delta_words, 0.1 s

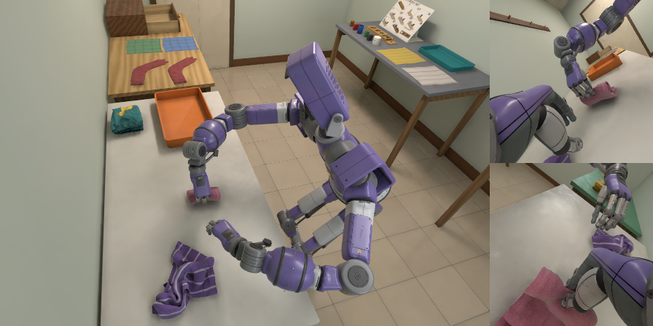R -117 960 742, -6 98 21, 28 22 -93, 3, tips 16 31 126, 21 49 125, 7 49 126, -13 47 122. L -43 928 552, -30 89 35, 58 46 -67, 30, tips 15 -24 125, 21 -69 125, 4 -70 125, -12 -69 122. Base. Camera 1034, 4 71 70, 100 -5 0

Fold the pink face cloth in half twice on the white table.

R right 5 down 13 near 16 tipaway 4 tipleft 1 close 3t504539482i497478489m498488494r500501500 L right 0t500500500i500500500m500500500r500500500 B500500500
